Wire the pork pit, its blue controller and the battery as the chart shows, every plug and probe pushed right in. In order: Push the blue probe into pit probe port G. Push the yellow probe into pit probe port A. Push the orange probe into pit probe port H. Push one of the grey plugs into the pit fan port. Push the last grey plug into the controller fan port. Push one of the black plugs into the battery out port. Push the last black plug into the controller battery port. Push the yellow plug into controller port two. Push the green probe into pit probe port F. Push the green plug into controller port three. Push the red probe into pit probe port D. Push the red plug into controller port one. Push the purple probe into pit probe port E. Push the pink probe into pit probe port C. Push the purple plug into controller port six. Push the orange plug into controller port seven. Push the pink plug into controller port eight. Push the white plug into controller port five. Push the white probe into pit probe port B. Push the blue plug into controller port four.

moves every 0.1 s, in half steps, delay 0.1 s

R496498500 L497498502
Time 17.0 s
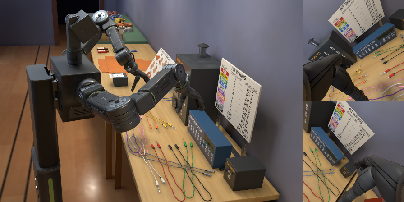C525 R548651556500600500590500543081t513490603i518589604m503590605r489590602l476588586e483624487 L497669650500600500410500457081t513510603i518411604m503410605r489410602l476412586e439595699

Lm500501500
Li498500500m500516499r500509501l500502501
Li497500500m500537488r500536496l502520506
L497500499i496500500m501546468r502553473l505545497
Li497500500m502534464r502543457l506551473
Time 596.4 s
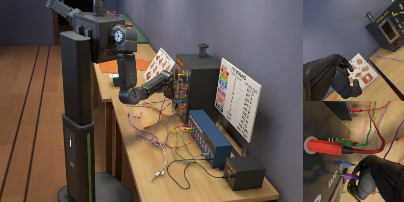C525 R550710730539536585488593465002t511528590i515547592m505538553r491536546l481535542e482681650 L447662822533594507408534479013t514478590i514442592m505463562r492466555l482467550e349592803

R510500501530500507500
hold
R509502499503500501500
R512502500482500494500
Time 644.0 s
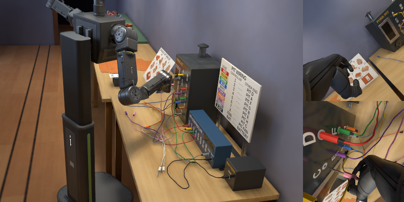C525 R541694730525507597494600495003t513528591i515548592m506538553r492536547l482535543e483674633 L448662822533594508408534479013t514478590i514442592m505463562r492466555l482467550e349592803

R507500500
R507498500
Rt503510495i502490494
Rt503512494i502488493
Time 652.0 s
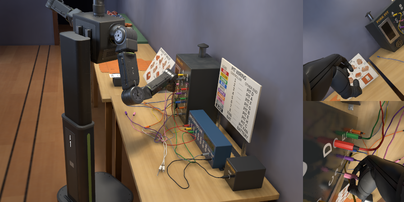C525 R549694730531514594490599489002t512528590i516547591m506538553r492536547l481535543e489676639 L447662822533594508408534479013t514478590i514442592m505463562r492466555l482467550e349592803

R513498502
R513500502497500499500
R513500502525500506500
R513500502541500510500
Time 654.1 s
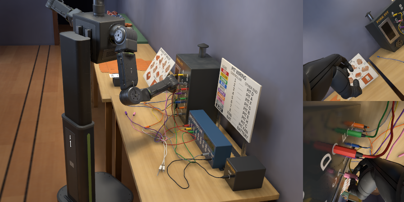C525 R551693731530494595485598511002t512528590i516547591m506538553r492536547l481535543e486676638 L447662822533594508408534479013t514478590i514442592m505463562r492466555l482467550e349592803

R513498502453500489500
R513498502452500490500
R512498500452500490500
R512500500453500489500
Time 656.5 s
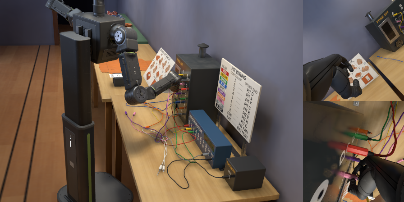C525 R555693732528507596488599497002t512528590i515547591m506538553r492536547l481535543e492675639 L447662822533594508408534479013t514478590i514442592m505463562r492466555l482467550e349592803

hold
hold
hold
R506500499t505515492i503486491m500499501r500500501
R507500500t504508496i501494496m500499504r500499503l501499503
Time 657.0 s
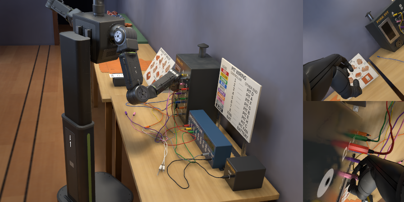C525 R555693732528510596488599494002t511528590i515547591m506538553r492536547l481535543e493675639 L447662822533594508408534479013t514478590i514442592m505463562r492466555l482467550e349592803

Rt503498500i499505499m500498507r500498507l501498505
R506500499t503495501i499508500m500500505r500499504l501498506
R502500496t503494502i499508501m500500503
R497500495t502496501m500500504r500500502l500499503
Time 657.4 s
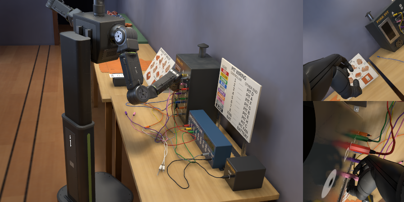C525 R556693732528510596488599493009t514524591i515555591m506537559r492534552l482533549e493675639 L448662822533594507408534479013t514478590i514442592m505463562r492466555l482467550e349592803

Rt501499500i500501500l500500503
hold
Rt499501500i500499500r500500502
hold
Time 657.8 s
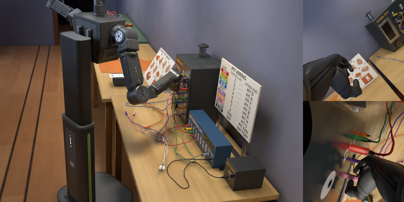C525 R555693731528510596488599493010t515523591i514556592m506536562r492534555l482533551e493675639 L448662822533594507408534479013t514478590i514442592m505463562r492466555l482467550e349592803

hold
R487502489496496493500
R473504479492490486500l500500499
R447510467485480476500
R424516460479470466500t500498500i500501500
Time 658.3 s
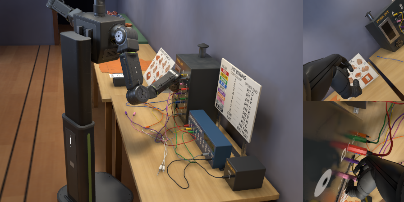C525 R553694730525511596493599490010t514524591i514556592m506536562r492534556l482533551e491674635 L448663822533594507408534479013t514478590i514442592m505463562r492466555l482467550e349592803

R405526467472462458500
R396534479470458455500i500502500
R392542495469456453500
R392548507471454452500
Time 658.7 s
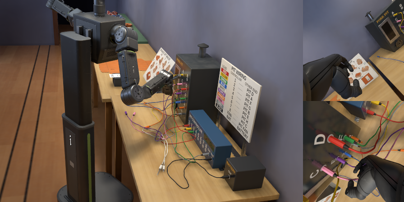C525 R537699725509522597519595477012t514522591i514557592m506536562r492534555l482533551e483670627 L448662822533594508408534479013t514478590i514442592m505463562r492466555l482467550e349592803

R392554514473454451500r499500500e460496489
R395558517473454451500
R396562514473456451500
R397564511473456451500
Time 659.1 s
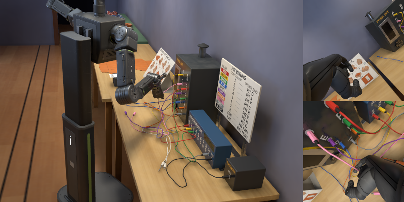C525 R520708727492538592552581471013t514521591i515558592m505536562r491534556l482533551e477670626 L448663822533594507408534479013t514478590i514442592m505463562r492466555l482467550e349592803

R397568504473456451500r501500500
R401566499473456451500
R404566493474456453500i499499499e449496501
R406566487474456453500e452494499
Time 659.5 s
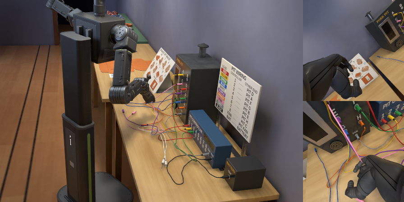C525 R504719728484555582579557477014t514521591i515559592m506536562r492534556l482533551e468670627 L448662822533594507408534479013t514478590i514442592m505463562r492466555l482467550e349592803

R408564483475454455500
R417556483476452453500
R421552482476452453500
R427550484477450455500
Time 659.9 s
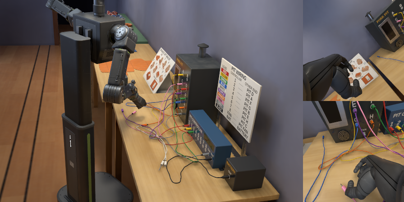C525 R489730725481571567595531494013t514521591i514558591m506536562r492534556l482533551e461669626 L447662822533594508408534479013t514478590i514442592m505463562r492466555l482467550e349592803

R430546484478450457500i500500501
R437540485480454459500e479494501
R448532485485462467500
R462522488490472476500
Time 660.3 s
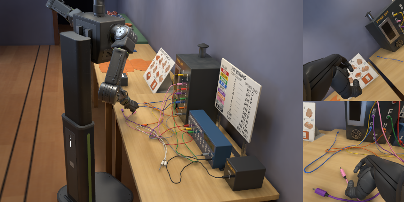C525 R478738722484583553598507518013t514522591i514558592m506536562r492534556l482533551e456668627 L447662822533594507408534479013t514478590i514442592m505463562r492466555l482467550e349592803

R479514492493484485500
hold
R499502498499498498500
hold
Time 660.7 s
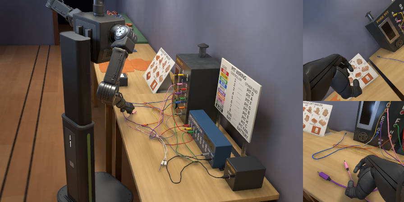C525 R474740721487587548596500527013t514522591i514558592m506536562r492534556l482533551e455667627 L447662822533594508408534479013t514478590i514442592m505463562r492466555l482467550e349592803

R503500498
hold
R499502505500502500500
R492506521500504500500
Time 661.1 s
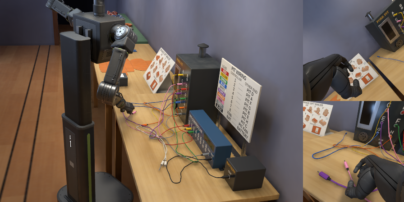C525 R474740721486586548596500527013t514522591i514558592m506536562r492534556l482533551e455667627 L447662822533594508408534479013t514478590i514442592m505463562r492466555l482467550e349592803

R484512543500508500500
R474518565500512500500e474534565
R468524578500516500500e488542577
R465526582500516500500e503546582
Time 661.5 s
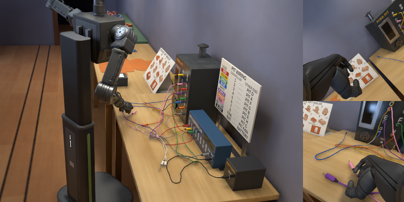C525 R471743730489587549598500521013t514522591i514558592m506536562r492534556l482533551e451672636 L447662822533594508408534479013t514478590i514442592m505463562r492466555l482467550e349592803

R472526566500514500500e502536573
R482524544
R492524521
R497524507
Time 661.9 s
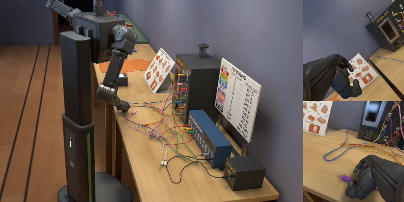C525 R467748739493587550599499515013t514522591i514558592m506536562r492534556l482533551e451677646 L448662822533594508408534479013t514478590i514442592m505463562r492466555l482467550e349592803

R500522500
R501520497
R502514499
hold
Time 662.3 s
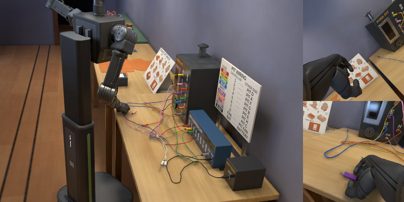C525 R467751739493587550599500515013t514522591i514558592m506536562r492534555l482533551e452678648 L448662822533594508408534479013t514478590i514442592m505463562r492466555l482467550e349592803

hold
hold
Rt500499500
Rt500502500i500497500
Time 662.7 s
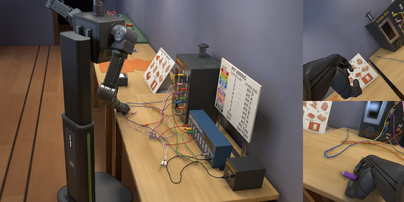C525 R467751739492587550599500515013t514521591i514557592m506536562r492534555l482533551e452678648 L447662822533594508408534479013t514478590i514442592m505463562r492466555l482467550e349592803

Rt500505500i500495500
R501500497
Ri501495500
Ri501495500
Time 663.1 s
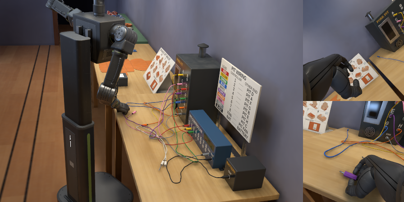C525 R467751739492587549599500515006t515526591i515552592m506536562r492534555l482533551e452678648 L447662822533594508408534479013t514478590i514442592m505463562r492466555l482467550e349592803

Rt500502500i501495500
Rt499497500i500495500
Rt500500499i500498499l500500499
Rt500504498i501496497m500500498r500500498l500500498
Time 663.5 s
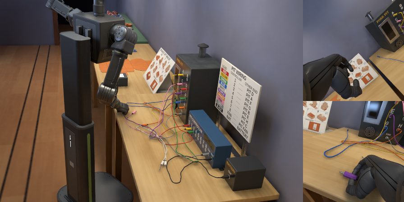C525 R467751739492587549599500515005t515524591i515548592m506536562r492534555l482533550e452678648 L448662822533594508408534479013t514478590i514442592m505463562r492466555l482467550e349592803

Rt500507498i501495497m500500497
Rt500505498i500496498r500500497l501500498
Rt500503499i500497499m500500497l501500498
Rr500500498
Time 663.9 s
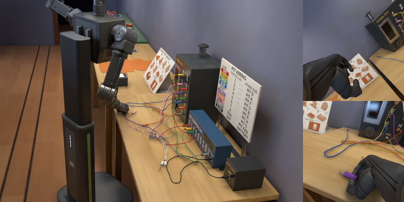C525 R467751739492587549599500515003t514526590i515547591m506536559r492534553l483533548e452678648 L447662822533594507408534479013t514478590i514442592m505463562r492466555l482467550e349592803

Rm500500498r499501498l500500498
Rl500501499
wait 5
R502492496500504500500t501506498i501495498
R506482494503506501500t501508497i502492496m500501498r500500499l500500499
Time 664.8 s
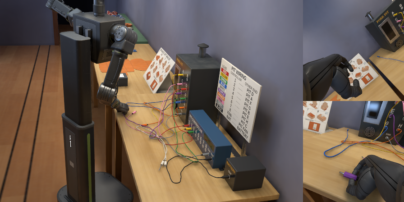C525 R467751739493587549599500515003t514526590i515547592m506536557r491535551l482534546e452678648 L448662822533594507408534479013t514478590i514442592m505463562r492466555l482467550e349592803

R510468489504512500500t501509497m500500498r500501498l500500498
R516454483507516500500m500500497e500492477
R522444475507522500500r500501498l500500498e509490469
R531438467509528499500t501509496i500492495m500501498r500501498l500501499e503484463
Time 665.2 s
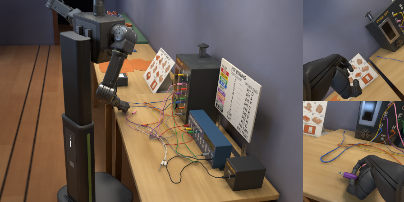C525 R469744737497585552600500507002t514527591i517547592m506537554r491536549l482534544e451676644 L447662822533594507408534479013t514478590i514442592m505463562r492466555l482467550e349592803

R544432450509534499500t502511495i500490494l500501499e483472457
R554428435509538499500t502513494i501489493
R562428418509542499500t502514493i501487492
R568430405511544498500t503515492i500486491
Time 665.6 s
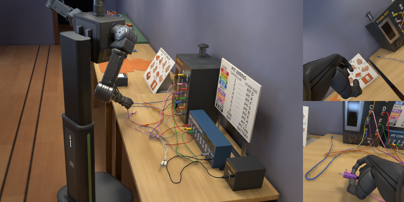C525 R478733728507583556599500487002t514527590i517547591m506538553r491536547l482535543e449671636 L448662822533594507408534479013t514478590i514442592m505463562r492466555l482467550e349592803

R572438395512544500500t503517491i502485490
R575446389512542500500t504517491
R579458384511540503500e511448433
R581468383509538504500e519448435
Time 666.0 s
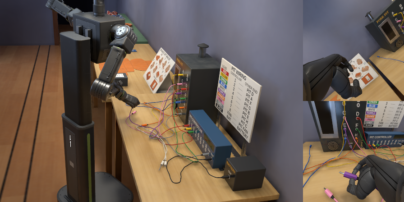C525 R490723710520579558593503464002t514528590i516547591m506538553r491536547l482535543e448662624 L447662822533594507408534479013t514478590i514442592m505463562r492466555l482467550e349592803

R584478384509536504500e525450438
R585484383508536505500e528450443
R589490385505534504500e532452448
R592492386505532504500e537454454
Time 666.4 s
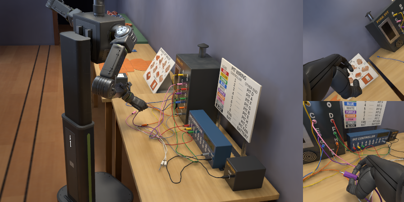C525 R504720692528577557585508447002t515528590i516547591m506538553r492536547l482535543e453654614 L447662822533594507408534479013t514478590i514442592m505463562r492466555l482467550e349592803

R595496391503532505500e541458459
R599498393501530506500e544464464
R603500396500530504500e533474478
R606502398499530505500e506488491
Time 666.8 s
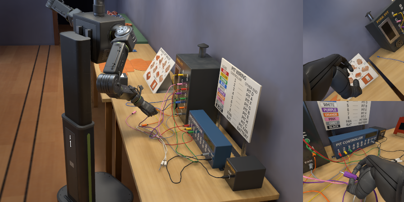C525 R520720674535577553574512434002t515528590i516547591m506538553r491536547l482535543e460647607 L448662822533594508408534479013t514478590i514442592m505463562r492466555l482467550e349592803

R607504400499530505500e487504506
R607506400499530505500e480520517
R607508400498530504500e488532523
R606512401496530505500
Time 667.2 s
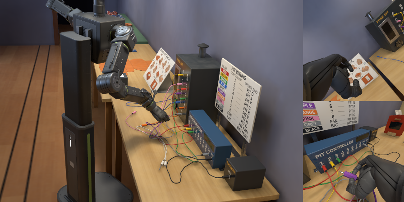C525 R538721658540579547563514423002t515528590i516547591m506538553r492536547l482535543e459649609 L448662822533594508408534479013t514478590i514442592m505463562r492466555l482467550e349592803

R608516404496532505500
R609524406496532505500e568526508
R608534411496536505500e578532513
R602548417494538506500
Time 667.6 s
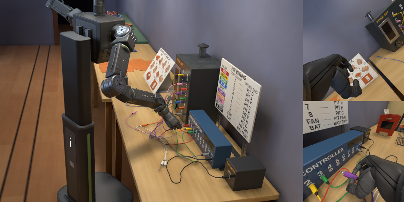C525 R555725643545581538548514413002t515528590i516547591m506538553r492536547l482535543e468653610 L448662822533594508408534479013t514478590i514442592m505463562r492466555l482467550e349592803

R586568434495540508500
R567580452495538508500
R542578472495532508500e550560559
R523564488496524505500e535546549
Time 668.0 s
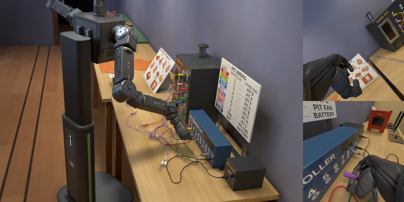C525 R568736634549583526529513405002t515528590i516547591m506538553r492536547l482535543e478663618 L448662822533594508408534479013t514478590i514442592m505463562r492466555l482467550e349592803

R510540497497516502500e521528531
R502520499
hold
Rt502512494i502489494m500500499r500500499
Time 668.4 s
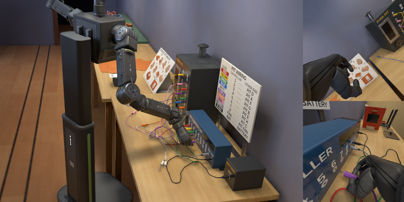C525 R569742633549584522522512403002t515528590i516547591m506538553r492536547l482535543e481666622 L448662822533594508408534479013t514478590i514442592m505463562r492466555l482467550e349592803

Rt501508496i501493497l500500499
hold
hold
R506500499499500505500
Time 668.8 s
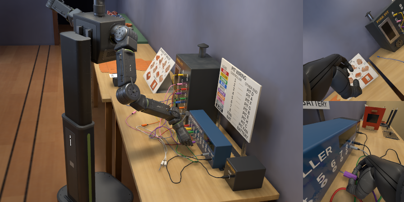C525 R569742633549584522522512403003t515527590i516547592m506538552r492536546l481535542e481666622 L448662822533594508408534479013t514478590i514442592m505463562r492466555l482467550e349592803

R513500499497500511500
R518500499497500514500
R518500499497500514500
R513500499497500511500
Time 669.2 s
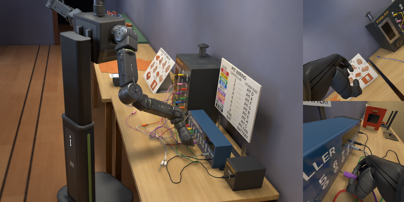C525 R571742633544587520521512403003t515527590i516547592m506538552r492536546l481535542e485666622 L448662822533594508408534479013t514478590i514442592m505463562r492466555l482467550e349592803

hold
hold
hold
hold
R503500501
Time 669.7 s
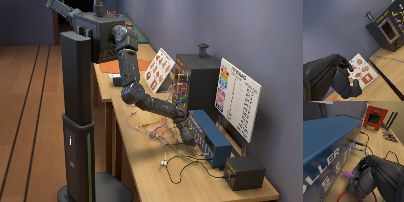C525 R572742633541589520521512403003t515527590i516547592m506538552r492536546l481535542e487666623 L448662822533594508408534479013t514478590i514442592m505463562r492466555l482467550e349592803

R505500501501500502500
R507500500
R507500500
R507500500
